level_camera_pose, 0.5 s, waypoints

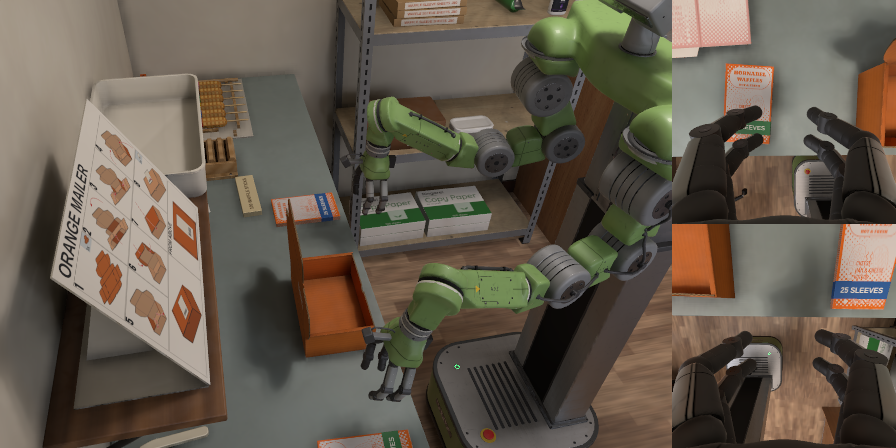R 111 957 1202, -10 99 -2, -25 0 97, 69, tips 19 -43 147, 18 43 147, -18 43 146, -18 -43 147. L 110 950 645, -34 94 -7, -19 0 98, 49, tips 18 33 147, 18 -33 147, -18 -33 146, -18 33 146. Base. Camera 1889, 2 66 75, 100 -3 0
R528739551490599498475500597069t500500500i500500500m500500500r500500500 L527738411466594493481500598049t500500500i500500500m500500500r500500500 B500500500

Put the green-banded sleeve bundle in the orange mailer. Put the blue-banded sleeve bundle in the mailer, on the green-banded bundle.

R509744552491600498475500597077t500496500i500504500m500504500r500496500 L527740409470595494482501598061t500504500i500494500m500495500r500506500
